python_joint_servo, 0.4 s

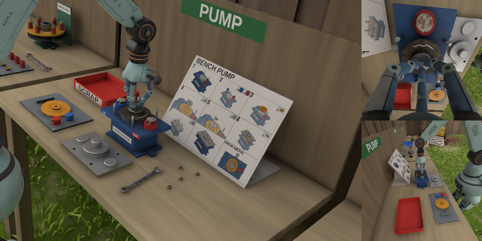R joints 10 19 107 1 47 -166, 449 -83 146, 1 0 -100, -90 43 -1, 10, tips 0 -14 147, 12 6 147, -10 6 146. Torso joints 287. Base. Camera -324 -1022 758, 64 60 -48, 73 -68 12
arm.servo_j([0.179, 0.326, 1.870, 0.026, 0.815, -2.889])
arm.gripper.move(0.010)
arm.move_thumb(0.000, -0.014, 0.147)
arm.move_index(0.012, 0.006, 0.147)
arm.move_middle(-0.010, 0.006, 0.146)
torso.move(0.287)
base.move(0.000, 0.000, 0.000)

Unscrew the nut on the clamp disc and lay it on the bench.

arm.servo_j([0.179, 0.315, 1.869, 0.026, 0.825, -2.067])
arm.gripper.move(0.014)
arm.move_thumb(0.000, -0.015, 0.147)
arm.move_index(0.014, 0.007, 0.147)
arm.move_middle(-0.012, 0.008, 0.146)
